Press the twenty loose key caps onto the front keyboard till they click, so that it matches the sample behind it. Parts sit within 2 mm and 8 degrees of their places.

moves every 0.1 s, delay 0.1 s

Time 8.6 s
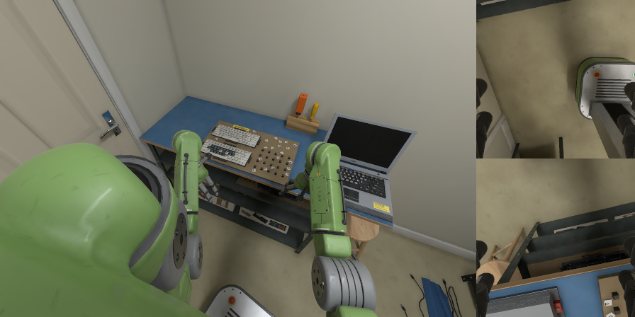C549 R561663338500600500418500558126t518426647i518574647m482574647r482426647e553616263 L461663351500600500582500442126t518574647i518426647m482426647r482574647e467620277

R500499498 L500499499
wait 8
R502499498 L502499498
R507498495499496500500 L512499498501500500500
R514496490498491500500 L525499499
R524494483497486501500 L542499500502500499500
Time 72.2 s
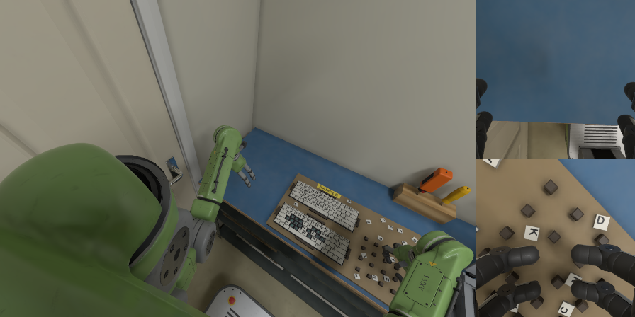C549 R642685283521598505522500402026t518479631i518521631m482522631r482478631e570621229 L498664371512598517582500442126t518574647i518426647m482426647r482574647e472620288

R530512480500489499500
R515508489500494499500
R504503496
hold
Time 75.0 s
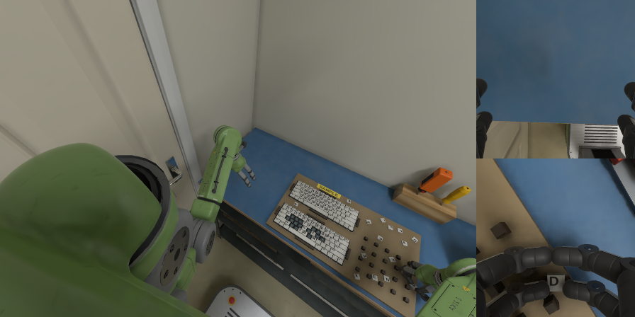C549 R655693274521597509539500408000t518490629i518505628m482514631r482486631e577622229 L498664371512598517582500442126t518574647i518426647m482426647r482574647e472620287

R499490499t500503499i500496498m500490495r500510495
R500494499t500504498i500494496m500488494r500512494
hold
Ri500497498
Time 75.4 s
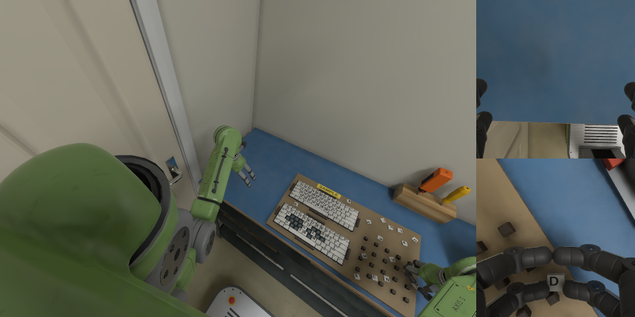C549 R656690274521597509539500408000t518491628i518505627m482514631r482486631e576622228 L498664371512598517582500442126t518574647i518426647m482426647r482574647e472620287

R499499499t500498501i500503502m500494497r500506497
R497498500500499500500t500497502i500504503m500496498r500504498
R489493506500498500500
R478488513500497500500t500501500i500499500m500492496r500508496
R464487522500494500500t500504497i500494496m500489493r500511493
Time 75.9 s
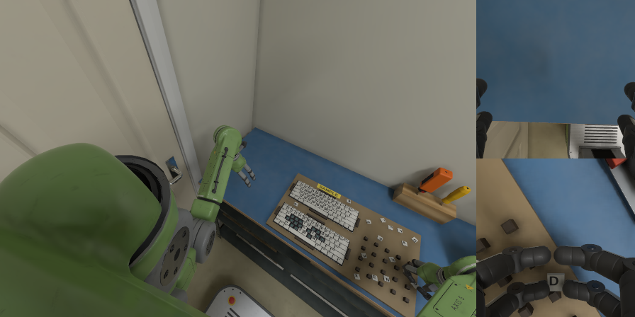C549 R653689275521597509541500409002t518489630i518507629m482514631r482486631e575621228 L498664371512598517582500442126t518574647i518426647m482426647r482574647e472620287

R452489529500492500500m500488493r500512493
R447492532500491500500
R446494533500491501500t500500501i500499500m500491495r500509495
R447496533500492501500t500497502i500505503m500496498r500504498
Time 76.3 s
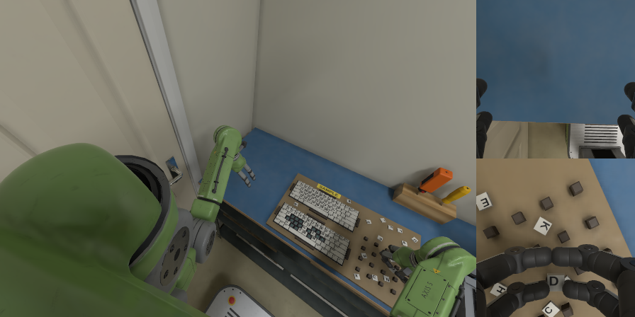C549 R635684287520597511550499413000t518491628i518504627m482514631r482486631e566622227 L498664371512598517582500442126t518574647i518426647m482426647r482574647e472620287

R447498532500492501500
R447499532500491501500t500499500i500502501m500494497r500506497
R446500533501491501500t500502499i500496498m500490495r500510495
R446501533501491501500t500504498i500493496m500488494r500512494
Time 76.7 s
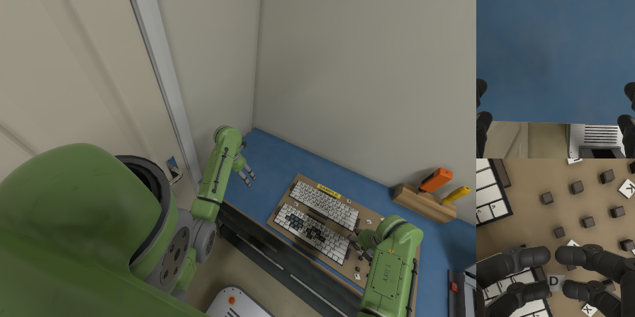C549 R612683301519597513561499420003t518489629i518508629m482514631r482486631e559622228 L498664371512598517582500442126t518574647i518426647m482426647r482574647e472620287

R446501532501491501500
R446503532501491501500i500497498
R447505532500491501500t500498501i500503502m500494497r500506497
R447506533500491501500t500497501i500505502m500496497r500504497
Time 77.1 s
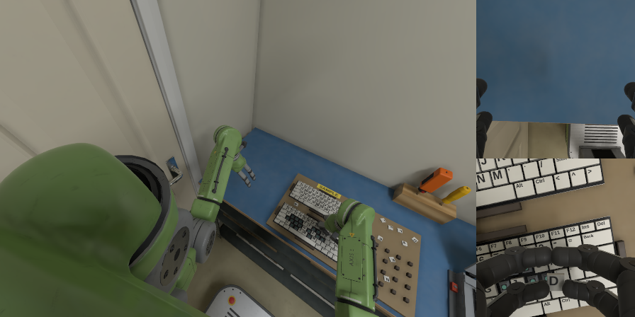C549 R589684315517597516570499429000t518491628i518504627m482513631r482486631e555623232 L499664371512598517582500442126t518574647i518426647m482426647r482574647e472620287

R448508532501491501500m500496498
R458512525501493501500t500501500i500499499m500492496r500508496
R471512516501495501500t500504498i500494497m500489494r500512494
R486507508
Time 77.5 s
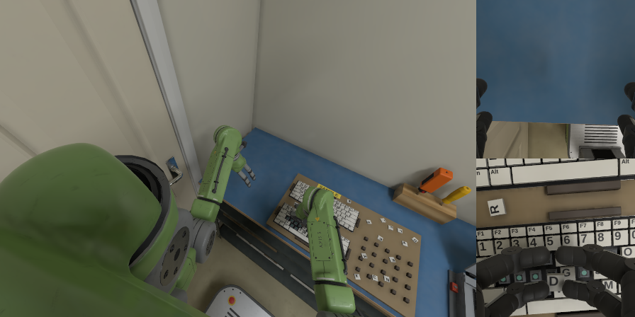C549 R569687327515597517578499437003t518488629i518508629m482513631r482486631e551623241 L499665371512598517582500442126t518574647i518426647m482426647r482574647e472620287

R496502502
Rt500499500i500499500m500491495r500509495
Rt500497502i500505502m500496498r500504498
hold
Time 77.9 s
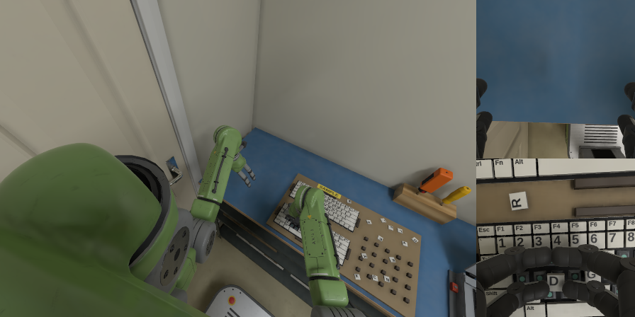C549 R564690330514597518580500440000t518491628i518504627m482513631r482486631e550624242 L499665371512598517582500442126t518574647i518426647m482426647r482574647e472620287

Rt500499501i500502501m500494497r500506497
R501500499t500503498i500496498m500491495r500510495
Rt500504497i500493496m500488493r500512493
R501499499i500495497
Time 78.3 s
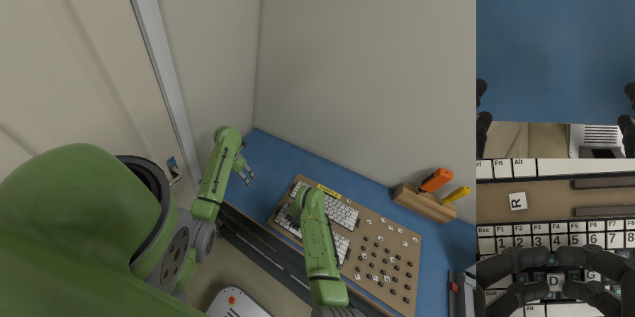C549 R564690330513597518580500440001t518489629i518507628m482513631r482486631e550624242 L499665371512598517582500442126t518574647i518426647m482426647r482574647e472620287

Rt500502499
Rt500498501i500503502m500494497r500506497
Rt500497502i500505503m500496498r500504498
R500501498
R500505498t500501500i500499500m500492496r500508496
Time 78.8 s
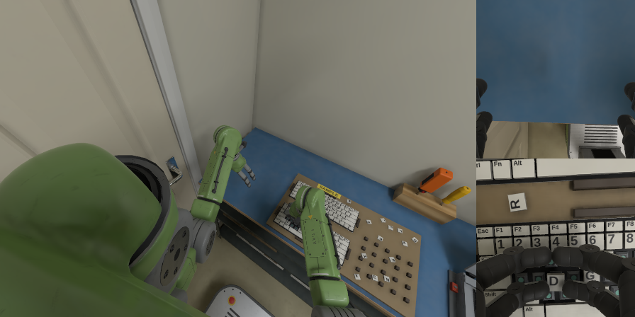C549 R564690331513597518580500440000t518489629i518506628m482513631r482486631e550624242 L499665371512598517582500442126t518574647i518426647m482426647r482574647e472620287

R500506498t500501499i500499499m500493496r500507496
R500504499t500498500i500503500m500497498r500503498
R500502499t500495502i500509502m500502499r500499499
Rt500494502i500510503m500503500r500497500
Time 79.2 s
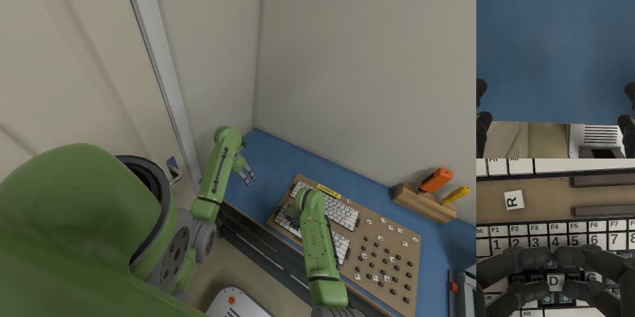C549 R564692330513597518580500440002t518489629i518507628m482513631r482486631e550625242 L499665371512598517582500442126t518574647i518426647m482426647r482574647e472620287

Ri500507502m500504500r500497500
Rm500502500
R500498499
R500496499
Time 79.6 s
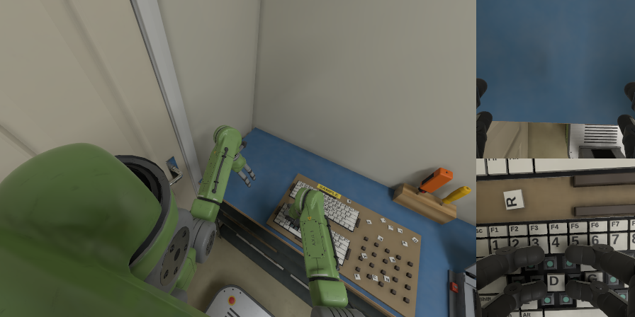C549 R564693330513597518580500440017t518483631i518516631m482517631r482484631e550625242 L499665371512598517582500442126t518574647i518426647m482426647r482574647e472620287

R501495500t500506500i500495500m500495500r500505500
R503496502
R503498502t500506500i500495500m500495500r500505500
R502501501t500500499i500498499m500499499r500502499
